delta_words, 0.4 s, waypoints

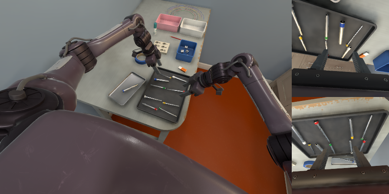R 201 573 379, -47 86 19, -38 0 -92, 60. L 78 574 536, 46 89 -9, 19 0 98, 60. Camera 1520, 0 86 50, 100 0 0

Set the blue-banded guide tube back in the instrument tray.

R right 0 L right 1 down 1 tipaway 0
